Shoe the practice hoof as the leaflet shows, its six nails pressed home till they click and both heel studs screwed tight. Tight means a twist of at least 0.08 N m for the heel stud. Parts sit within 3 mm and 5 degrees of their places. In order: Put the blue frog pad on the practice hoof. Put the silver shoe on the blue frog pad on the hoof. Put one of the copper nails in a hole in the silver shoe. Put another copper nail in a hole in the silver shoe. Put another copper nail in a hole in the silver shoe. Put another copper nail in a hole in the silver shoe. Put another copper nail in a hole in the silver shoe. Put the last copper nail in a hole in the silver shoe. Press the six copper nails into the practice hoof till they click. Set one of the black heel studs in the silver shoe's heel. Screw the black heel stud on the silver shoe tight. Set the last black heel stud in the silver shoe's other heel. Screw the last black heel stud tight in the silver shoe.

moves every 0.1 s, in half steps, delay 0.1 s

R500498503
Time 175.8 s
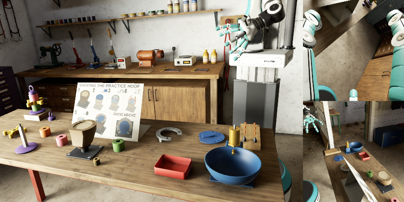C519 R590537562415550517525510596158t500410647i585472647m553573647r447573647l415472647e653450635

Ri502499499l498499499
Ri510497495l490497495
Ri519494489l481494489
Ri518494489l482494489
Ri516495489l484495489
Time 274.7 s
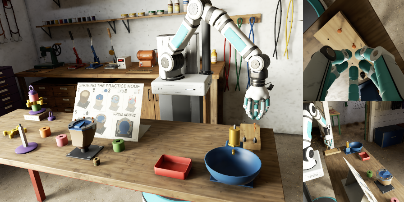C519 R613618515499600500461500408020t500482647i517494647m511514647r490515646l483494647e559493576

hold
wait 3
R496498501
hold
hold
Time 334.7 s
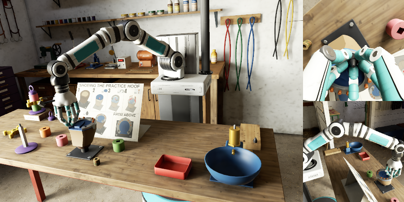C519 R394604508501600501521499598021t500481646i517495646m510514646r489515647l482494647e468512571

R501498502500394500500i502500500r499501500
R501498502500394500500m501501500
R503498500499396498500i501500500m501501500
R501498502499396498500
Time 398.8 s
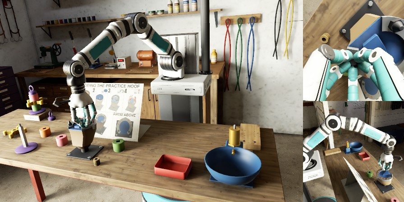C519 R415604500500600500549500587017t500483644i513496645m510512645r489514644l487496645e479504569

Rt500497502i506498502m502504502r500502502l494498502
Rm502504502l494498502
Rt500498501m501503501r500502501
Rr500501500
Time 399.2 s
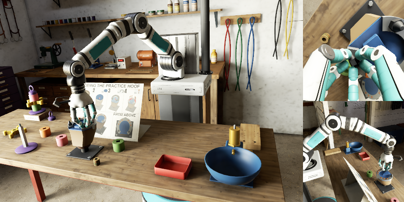C519 R415604500500600500549500587023t500481646i518494646m512515647r488516646l483494646e479504569

hold
R501498502500498500500
R501500502500470500500
R501504502498430501500m500499500
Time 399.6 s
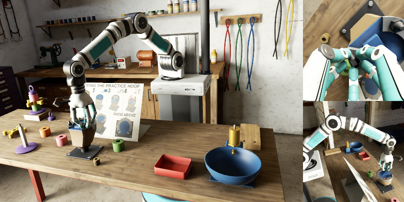C519 R415604500500600500549500587025t500480647i519494646m512517647r488517647l481494647e479504569

R501504502498406501500
R501500502500400500500t500501500
R500500500500428500500
R500498500500468500500
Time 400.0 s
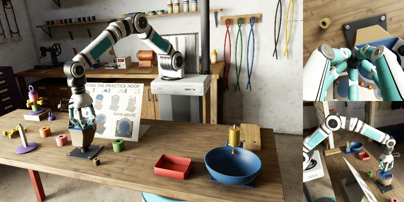C519 R415605500500600500488500599024t500480647i519494646m512516647r488516646l481494647e479504569

R501498502
Rt500501500m499499500l502500500
Rt500505499i496501500m497496499r502497500l505501499
Rm496495499r503496500l506502499
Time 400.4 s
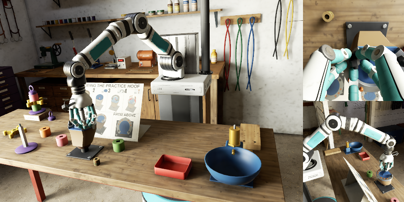C519 R415605500500600500474500597024t500481647i519494646m512516647r488517646l481494647e479504569

Rt500501500i495501500m499499499r501498500l501501499
Rt500502499i498501499m498497498r501498499l503502498
Rt500506497i493502496m494492495r505493496l509504495
R501500502500502500500t500509496i490503494m492489494r508490494l512504494
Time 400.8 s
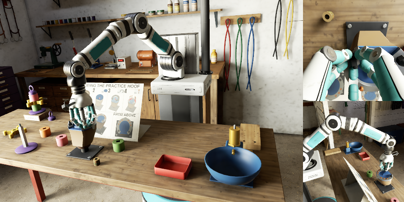C519 R415605500500600500475500597021t500482647i516495647m511515647r488515647l483494647e479504569

R501500502500532500500t500508496m493491495r508491494l509503496
R501500502500572500500l507503496
R501502502500596500500t500508496i489504494m493490494r508491494l508503496
R501502502500602500500t500509495i488504493m492489493r509490493l509503495
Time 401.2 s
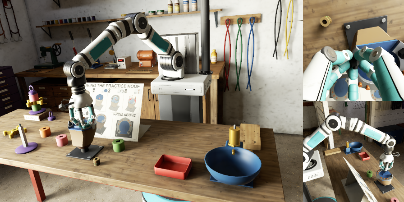C519 R415605500500600500500500600018t500484646i515495646m510514647r489514646l487496645e479504569

R501502502500574500500t500510494i486505492m491487491r510489492l511503494
R501502502500532500500m490488491
Rm488489491l510503494
hold
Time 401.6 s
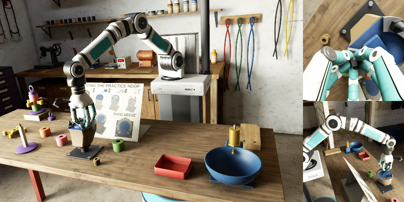C519 R415605500500600500551500586017t500485646i516495646m512512647r490513646l488496645e479504569

R501498502500500500500
Rt500507496i486503492r510492493
hold
hold
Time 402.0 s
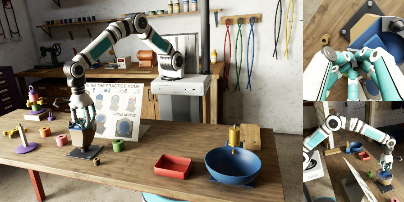C519 R415605500500600500551500586015t500486645i515496646m511512646r490512645l488496645e479504569

hold
Rt500504498i493501496m494494496r506496497l505501497
Rt500501500i499500500m500499500r500499500l501500500
Rt500499500i501500500m500501500r500501500l499500500
Rm500501500r500501500
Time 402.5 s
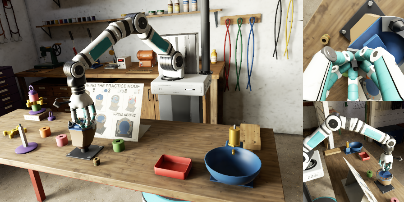C519 R415605500500600500551500586016t500485645i516496646m511513647r489512646l487496645e479504569

Rt500499499i500500499m500501499r500501499l499500499
Ri500500499
Rt500499500
Ri500499500r500501500
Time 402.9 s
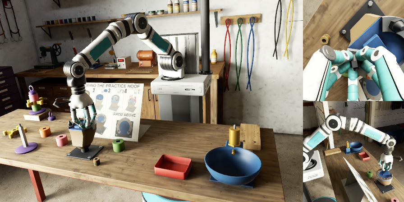C519 R415605500500600500551500586019t500484645i517496646m512514646r488513645l486496644e479504569

hold
hold
hold
R501500502500458500500
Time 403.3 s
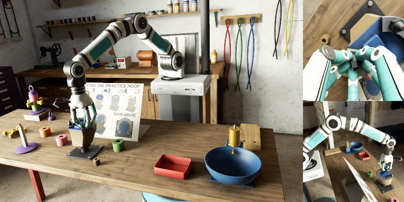C519 R415605500500600500551500586020t500484645i517495646m512514646r488514645l486496644e479504569

R501500502500418500500
R501500502500402500500
R501500502500400500500
R501500502500430500500r501499500
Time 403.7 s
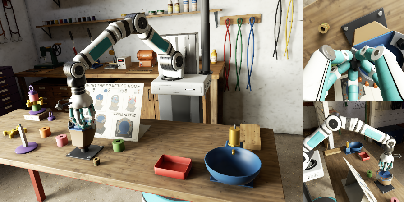C519 R415605500500600500504500600020t500484645i517495646m512514646r488514645l486496644e479504569

R501500502500472500500
hold
Rt500498502i502499501m499501501r500502501l497498502
Rt500501502m497498501r500503501l500500503
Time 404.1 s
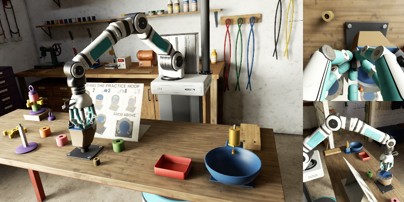C519 R415605500500600500473500596019t500484645i517495646m512514646r488514646l486496644e479504569

Rt500503501m496497500l501500502
Rt500505500m496496500l503501501
Rt500502500m499499500l504501501
Rt500503498i496501498m496495496r503496498l503501498
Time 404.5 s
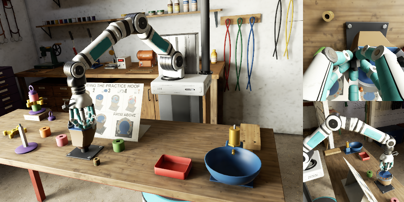C519 R415605500500600500473500596019t500485647i519495646m510514648r489516646l487496646e479504569

Rt500507495i490503495m492489492r506492495l508503494
Rt500510494i485504492m489485489r509488492l513505491
R501500502500504500500i487503493m490485490r507490494
R501498502500536500500
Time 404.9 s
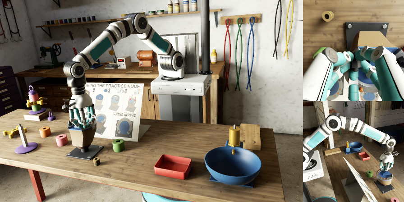C519 R415605500500600500473500596014t500487645i516495645m509513647r490513645l489496645e479504569

R501498502500576500500
R501498502500598500500r507492495l511505493
R501498504498600501500
R501500504498570501500
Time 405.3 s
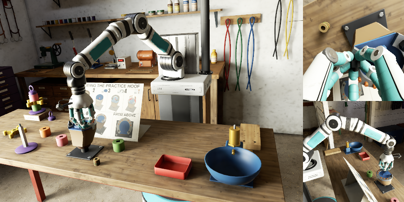C519 R415605499500600500520500598015t500486646i516495645m511512647r491513645l489496645e479504569

R499500506500530500500m485489490r505491494l511504493
hold
hold
R500498503500500500500
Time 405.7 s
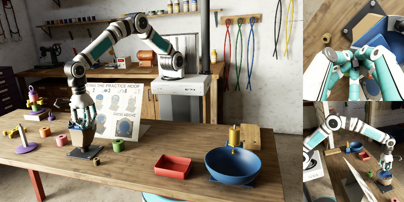C519 R415605499500600500549500587017t500484647i517494646m518510647r493513644l490497644e479504569

hold
hold
hold
R501498502500500500500
hold
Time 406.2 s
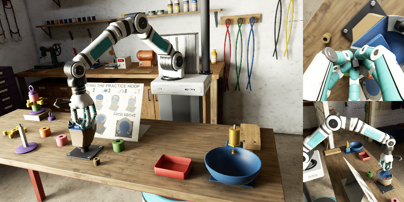C519 R415605499500600500548500588017t500484647i517494646m517510647r493513644l490497644e479504569

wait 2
Rt500509495i489504494m488490492r504493496l508503495
Rt500504498i496502498m494497497r501497498l503501498
Rt500499500i501500500m500501500r499500500l499500500
hold
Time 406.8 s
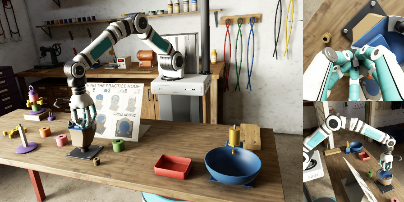C519 R415605499500600500548500588018t500485647i518494646m518510647r492513644l490496644e479504569

Rt500498500m501501500r500501500l499500500
Ri501500500m501501500r500501500
Rt500497500i502499500m502502500r499502500l498499500
Rt500498500
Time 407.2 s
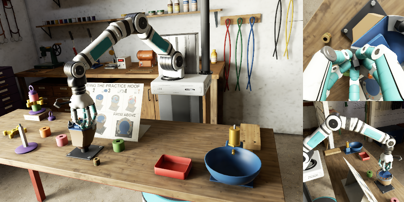C519 R416605499500600500548500588021t500483647i519493646m518511647r492515645l489496645e479504569

hold
hold
Ri499500500
Rr501499500
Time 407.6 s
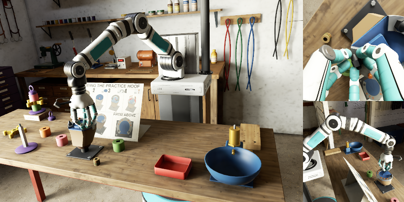C519 R416605499500600500548500588024t500481647i521493646m520512647r491516645l487495645e479504569

R500498503r501498500
R498484504500502500500r502497500
R496466508r501498499
R493452510498496504500t500499500i499501500m499501500r501499500l499500500
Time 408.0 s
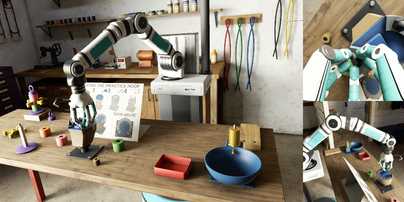C519 R415603499500600500549500587023t500481647i520493646m520512647r492514645l487495645e479504569

R485444510493490507500m496503500r498501501l496499501
R473430514484480516500t500495500i503500501m496506500r495505502l492498502
R461418521479472525500t500493500i507498501m499508500r493508502l489497502
R459416525479468532500t500490500i510497500m502509499r492510501l488496501
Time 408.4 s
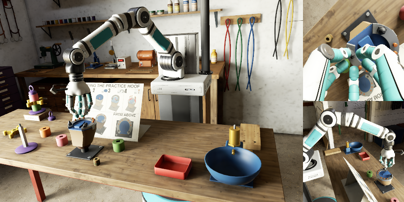C519 R410590501492599491539511592027t500478647i521493647m516517647r489516646l482494646e482497575

R459426522483470532500t500489500i511496500m505510500r492510501l488496501
R467442516487476527500t500489500i511496500m506510499r492510500l488496500
R478460511491484519500t500489500i512496500m506510500r492510500l488496500
R489478508495492511500t500489500i512496500m506510500r493510500l488496500
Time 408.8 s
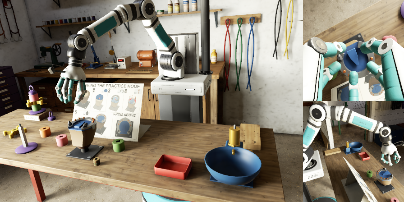C519 R402575505474594476515528595054t500464647i533489647m521528647r480528646l468489647e489488585

Rt500489500i512496500m507510500r493510500l488496500
Rt500489500i511497500m507510500r493509500l489496500
Rt500489500i511497500m507510500r493509500l489497500
R501498502t500489500i511497500m507509500r493509500l489497500
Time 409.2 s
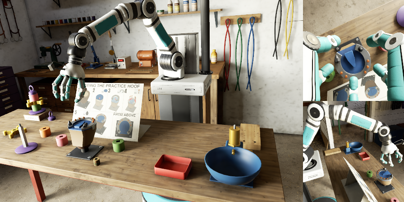C519 R401573505472593475512530595082t500450647i547485647m529540647r472539647l454485647e490487587

Rt500489500i511496500m507509500r493510500l489497500
Rt500489500i511496500m507509500r493510500l489496500
Rt500491500i510497500m506509500r494509500l490496500
Ri506498500
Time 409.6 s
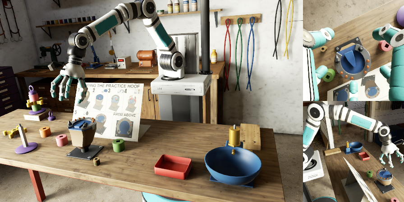C519 R401573505472593475512530595110t500436647i560480647m537551647r463551647l441481647e490487587

hold
Rr499501500
Rt500497500i506498500m502502500r498502500l494498500
Rt500490501i521493498m506507501r494507501l479494498
Rt500483501i532490493m509513501r491512501l468490493
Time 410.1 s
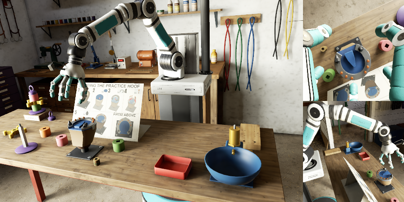C519 R401573505472593475512530595120t500432647i565479647m540555647r460555647l435478647e490487587

Rt500484500i536488487m511515499r491512500l464489487
Ri524492488r492511499l476492488
Rt500492498i514496490m504505499l486495490
Rt500496499i505498495l491497492
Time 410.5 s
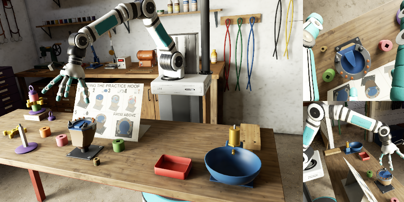C519 R401573505472593475512530595157t500413648i605466636m551571647r449570647l396466637e490487587

Ri505498496
R501498502500498500500t500503500i507498493m499499500r501499500
R503500500505484504500t500506500m497496500r503496500
R504504499512468506500t500509500m495494500r505494500
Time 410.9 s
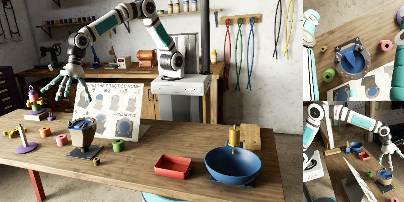C519 R401573505472593475512530595158t500410647i608465634m553572647r447573647l388463629e490487587

R507508500519446509500t500510500m494492500r506492500
R509512499524428513500t500510500m494492500r506492500
R510512497527416513500t500507500i504498496m494492500r506492500
R510512497528412515500t500505500m494492500r506492500
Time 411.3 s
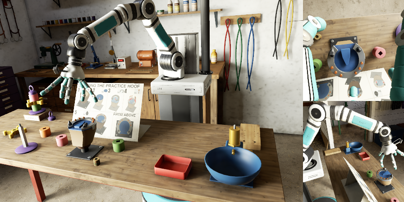C519 R402576505475594477473516595140t500423647i609465633m546563647r454563647l387463629e489488586

R510514497527410513500t500505500m494491500r506491500
R510514497527408513500t500506500m494491500r506491500
R510514497524408513500t500507500m494491500r506491500
R510514497523408511500t500508500m493491500r507491500
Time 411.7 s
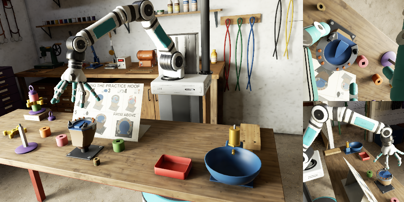C519 R404579504480596481418494557118t500430647i610464632m538553647r461553647l387463629e488490583

R512514496521406509500t500508500m493491500r507491500
R512512496523406508500t500508500m493491500r507491500
R510512497520406508500t500508500m493491500r507491500
R509514496519406506500t500508500m493490496r507491496
